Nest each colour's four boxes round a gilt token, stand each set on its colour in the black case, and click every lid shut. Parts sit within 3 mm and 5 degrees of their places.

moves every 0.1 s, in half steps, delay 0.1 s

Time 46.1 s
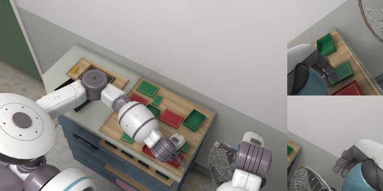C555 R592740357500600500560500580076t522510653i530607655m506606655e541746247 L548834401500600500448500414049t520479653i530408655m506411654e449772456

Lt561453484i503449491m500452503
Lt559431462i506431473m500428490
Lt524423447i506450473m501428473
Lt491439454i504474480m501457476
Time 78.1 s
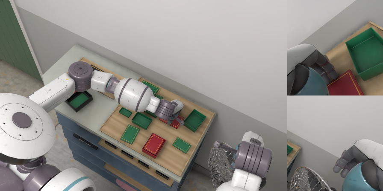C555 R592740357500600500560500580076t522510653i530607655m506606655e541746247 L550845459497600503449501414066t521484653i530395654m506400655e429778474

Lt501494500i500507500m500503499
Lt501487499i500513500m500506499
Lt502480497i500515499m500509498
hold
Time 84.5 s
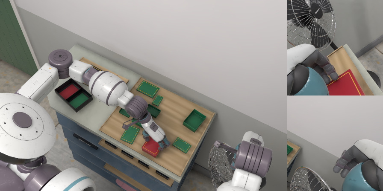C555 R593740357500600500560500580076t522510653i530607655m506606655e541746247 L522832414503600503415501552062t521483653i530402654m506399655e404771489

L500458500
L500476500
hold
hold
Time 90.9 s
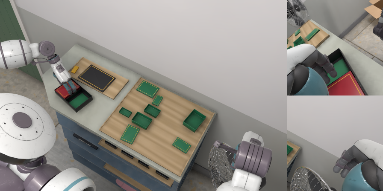C555 R592740357500600500560500580076t522510653i530607655m506606655e541746247 L396837502503600502428500569071t520488653i530394654m506399655e281767470

L499466507
L499474520497500503500e512490510
L497494529495502506500
L497502521496500505500
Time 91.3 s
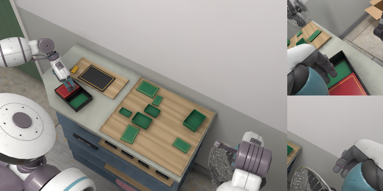C555 R592739356500600500560500580076t522510653i530607655m506606655e541746247 L395832504502600501428500569071t520488653i530394654m506399655e283766472

L498502509
hold
hold
hold
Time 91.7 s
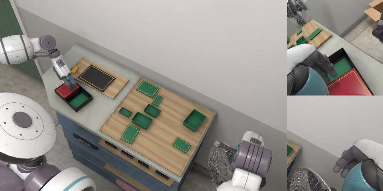C555 R592740357500600499560500580076t522510653i530607655m506606655e541746247 L395832506500600500428500569071t520488653i530394654m506399655e284766472

hold
Lt506497501i500496500m500499500
Lt536480500i501481497m500485502
Lt563451485i504452485m500454499
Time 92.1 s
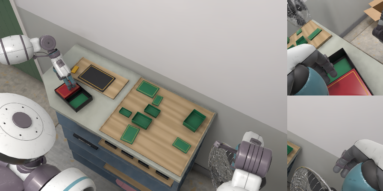C555 R593740357500600500560500580076t522510653i530607655m506606655e541746247 L395833506500600500428500569071t525486654i530391654m506398655e284766472

Lt560425463i507442472m500430483
Lt525415446i506455471m501440476
Lt487431452
Lt478461473i501491491m500487489
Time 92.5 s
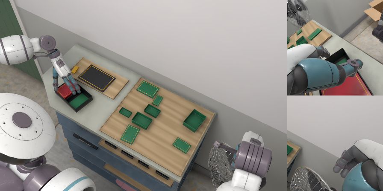C555 R592740357500600500560500580076t522510653i530607655m506606655e541746247 L395832506500600500428500569052t594397608i537328625m506323638e284766472

Lt489488491i499502502m500497497
Lt497508507i492528523m499524515
Lt494526516i488567536m499582520
Lt480542515i491600525m501617481
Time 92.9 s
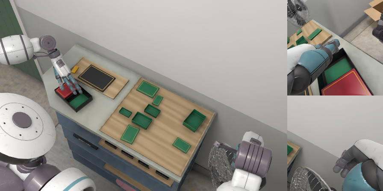C555 R592740357500600500560500580076t522510653i530607655m506606655e541746247 L395832506500600500428500569021t575380598i531342638m506335645e284766472

Lt465551503i497580509m503592447
Lt466543493i501543497m502540449
Lt478527493i501517496
Lt489511496m501503491
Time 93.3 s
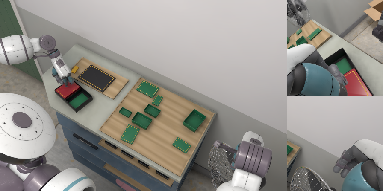C555 R592740357500600500560500580076t522510653i530607655m506606655e541746247 L395832506500600500428500569000t540437606i525433655m508445600e284766472

Lt495503496m500501494
L500508500t497502498m500500496
L500520500t498502498i500502500
L500526500t498502499
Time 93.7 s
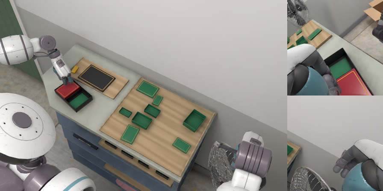C555 R592740357500600500560500580076t522510653i530607655m506606655e541746247 L395834506500600500428500569000t531444600i526439654m508446593e284766472

L500524500
L500520500
L500516500
L501510498
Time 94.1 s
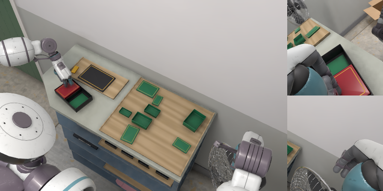C555 R592740357500600500560500580076t522510653i530607655m506606655e541746247 L395839506500600500428500569000t530445600i526440654m508446593e284767473

L503506497i500501500
Li500501500
Li500498501
L500504500
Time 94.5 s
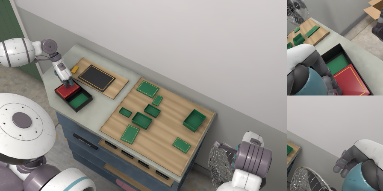C555 R592740357500600500560500580076t522510653i530607655m506606655e541746247 L395839506500600500428500569000t529446600i526442653m508446593e284767473

hold
Li499497501
L501504498
L503504497
hold
L501504498i499496501
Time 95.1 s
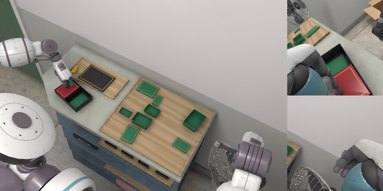C555 R592740357500600500560500580076t522510653i530607655m506606655e541746247 L396839506500600500428500569000t529446600i526441653m508446593e284767473

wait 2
Li499496501
hold
L501504498
L503504497
Li499495501
hold
